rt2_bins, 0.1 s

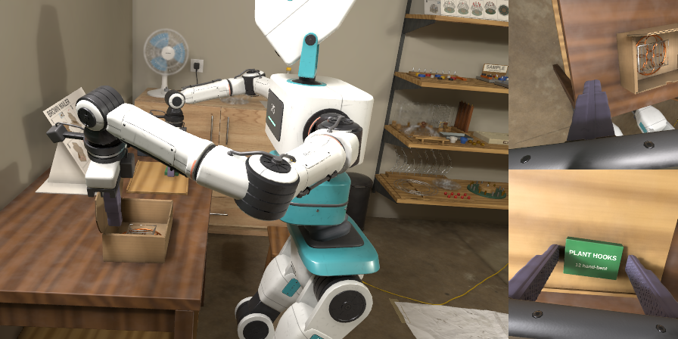R 407 -484 23, 0 0 -100, -9 -100 0, 94. L 501 274 187, -2 -34 -94, -5 -94 34, 0. Base. Camera 371 1118 604, -16 -93 -33, -99 14 9

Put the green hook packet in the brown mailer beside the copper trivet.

0 128 128 128 128 128 128 127 128 128 128 128 128 128 255 128 128 128
